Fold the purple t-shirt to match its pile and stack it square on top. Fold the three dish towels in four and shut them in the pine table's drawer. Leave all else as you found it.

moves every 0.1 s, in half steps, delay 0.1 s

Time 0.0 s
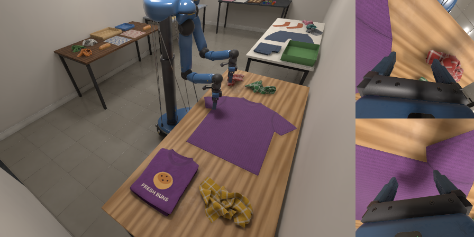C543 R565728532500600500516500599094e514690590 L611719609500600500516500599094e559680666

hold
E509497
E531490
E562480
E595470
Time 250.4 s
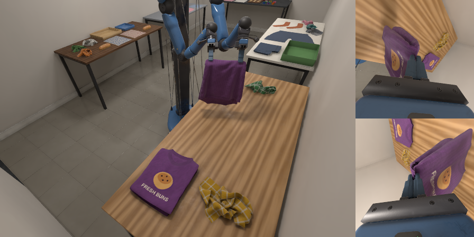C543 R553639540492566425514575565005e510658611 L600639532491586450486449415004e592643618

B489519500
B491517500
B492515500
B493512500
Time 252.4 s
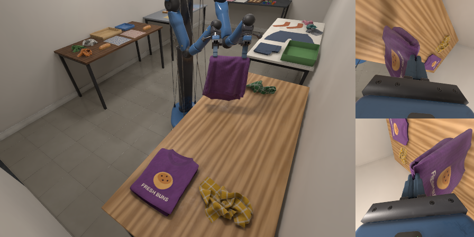C543 R561639552492566425514575565005e517658622 L608639544491586450486449415004e600643629

hold
hold
hold
hold
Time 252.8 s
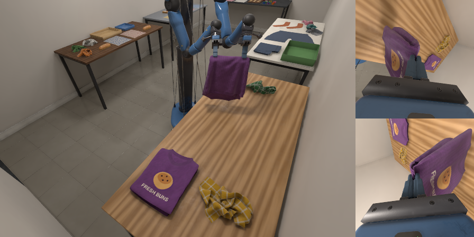C543 R561639552492566425514575565005e517658622 L608639544491586450486449415004e600643629

hold
hold
hold
hold
hold
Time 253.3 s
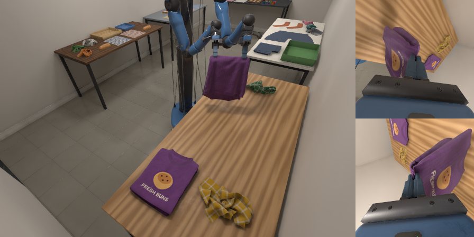C543 R561639552492566425514575565005e517658622 L608639544491586450486449415004e600643629

hold
hold
hold
R502502505499504497500 L500502496503504499500
R503506508499508497500 L498506490505508498500
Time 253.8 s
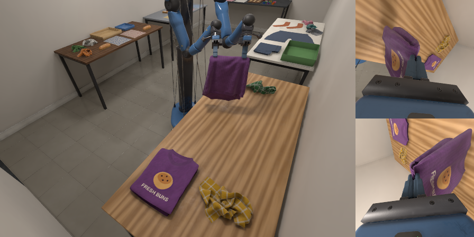C543 R562639553492566425516575564005e517658622 L608639543491587451484450415004e600643629

R503512508498510495500 L497510485506512496500
R504516506497512492500 L495516479510516494500
R502518505499514493500 L493520478510518494500
R500520504499514493500 L490520479510518494500
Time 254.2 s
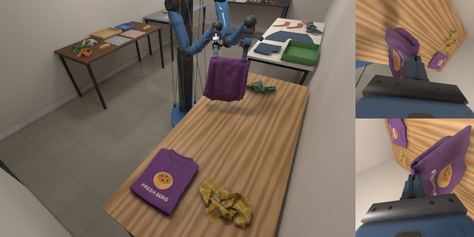C543 R562642554489566425524575562005e517658623 L608642540489590457475456414004e600640626

R498522504499512493500 L489522478510518494500
R496524503502512492500 L487522478510516494500
R494528499509510491500 L482528478512512495500
R492534494514508489500 L480534474513510496500
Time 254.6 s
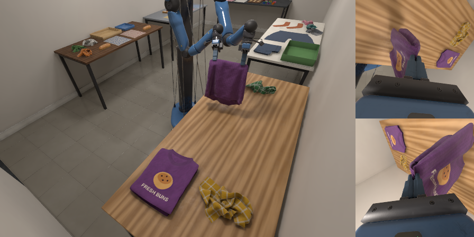C543 R562648554485568428534572561005e515659624 L605647535488593466462464415004e599636621

R488538487514506489500 L479538471512508495500
R486540484514506489500 L478540469512508495500
R484540483514506489500 L477540470513510496500
R484538483514506489500 L481536475512510495500
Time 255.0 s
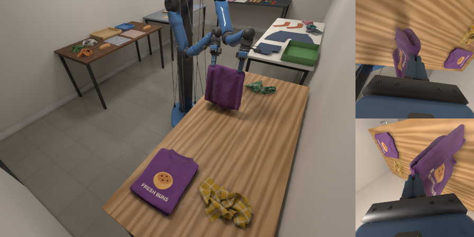C543 R559656551487577437542562566005e513660622 L600657528490597477455475414004e596631616

R485534486514506489500 L484532478509508496500
R487528486514504489500 L487530482508506497500
R490526488517500488500 L488526483504504497500
R492524489518498487500 L489522486496502498500
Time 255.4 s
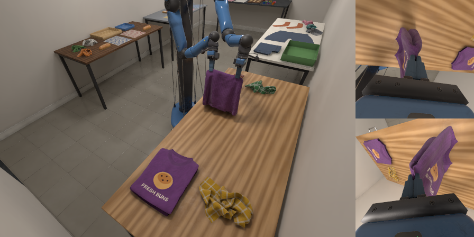C543 R556665547493585448550548573005e509660620 L597665522492598485449483416004e594623609

R492522489516498486500 L489522486494500499500
R491522491516498486500 L489522486494500499500
R491522491516498486500 L491520487494500499500
R494520490516498486500 L492520489495500497500
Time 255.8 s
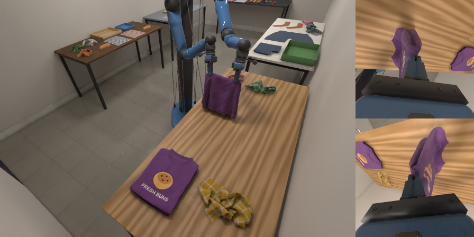C543 R554670545502591458552534578005e507660618 L594669519492598481449480416004e592623609

R494520490516498486500 L491520487495500497500
R493518492516496486500 L491518487496500500500
R493518492516496486500 L492516489496500500500
R494516490515498488500 L493516492494502499500
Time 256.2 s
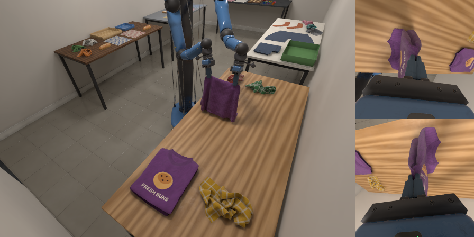C543 R553674543513595470553518583005e505660616 L593674516493597478449477417004e591623609

R493514492515498488500 L493516492494502499500
R492514494516498486500 L493514492494500499500
R495512493516496486500 L495512493495500497500
R495510493518496487500 L496510495495500497500
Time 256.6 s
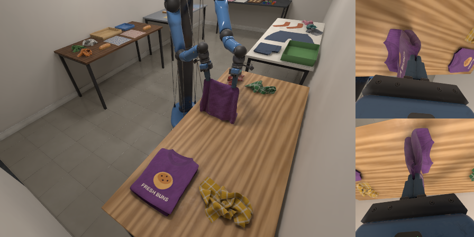C543 R551678541525596484552501585005e503659612 L591678514494596473448474419004e590624610

R493508492518498487500 L497508496494500499500
R495506493515498488500 L497506496
R496502494512498490500 L498504499496502498500
R497500496508498493500 L498502499
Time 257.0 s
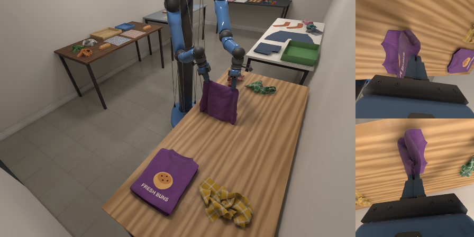C543 R550680539533594496550486585005e502658608 L590680513495595470448472420004e589626611

R498500499505500496500 L499502502497500501500
R499500502
L499498502500500500500
L500498500
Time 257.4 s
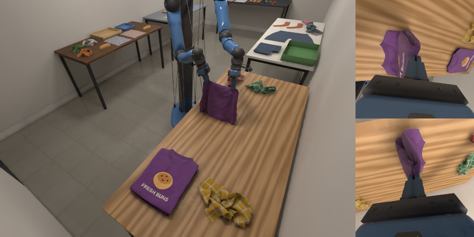C543 R550680539535594498550483585005e502658607 L590680514495595469448471420004e589627612

hold
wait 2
L501498503
R501498503 B500499500
R502498505 L503498504 B501498500
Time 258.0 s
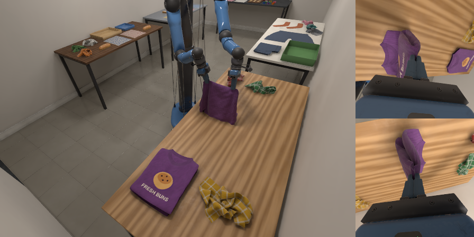C543 R550680539535594498550483585005e502658607 L590680514495595469448471420004e589627612

R502500505 L502498505 B502498500
R502500505 L502500505 B502498500
R504500506 L504502506 B502497500
R506498510 L504500509 B503496501
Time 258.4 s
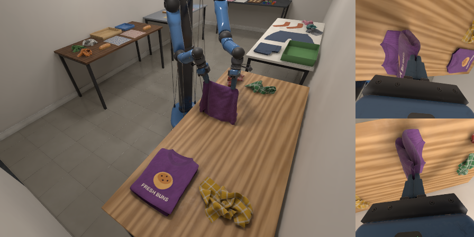C543 R550680539535594498550483585005e501658607 L590680514495595469448471420004e589628612

R506498510 L504498511 B503495501
R505498512 L505498512 B503495500
R504498513 L505500512 B504494500
R504500513 L505500512 B505494500
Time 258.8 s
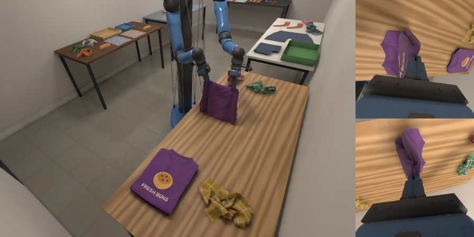C543 R550680539535594498550483585005e500659606 L591680514495595469448471420004e589630612

R507500513 L507500513 B505493501
R508500515 L508500515 B505493501
R509500518 L509500518 B505492501
R511498519 L509498518 B505492500
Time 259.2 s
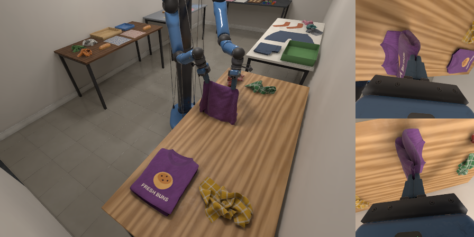C543 R550680539535594498550483585005e498659605 L591680514495595469448471420004e588633611

R510498521 L508498520 B506491500
R510500521 L510498521 B507491501
R510500521 L511500519 B507490501
R511500519 L512502520 B507490501
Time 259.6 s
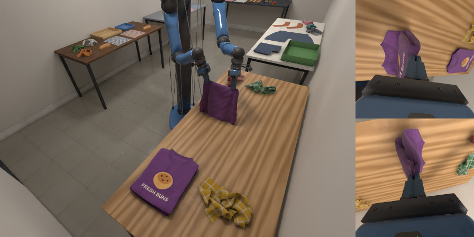C543 R551680539535594498550484585005e496660603 L591680514495595469448471420004e586637611

R511498522 L511500522500502500500 B507489500
R512498524 L510500523 B507489501
R511500526 L512498524 B508489501
R511498526 L511498526 B508489501
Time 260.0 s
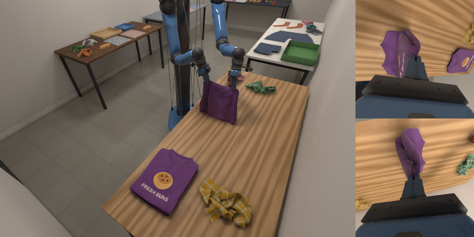C543 R551680539535594498550483585005e493661601 L591680514495595469448471420004e585641610

R514498525 L514498525 B508488500
R516500526 L514502525 B508487501
R513500527501502498500 L511500526 B509487501
R513498527 L511500526 B509487501
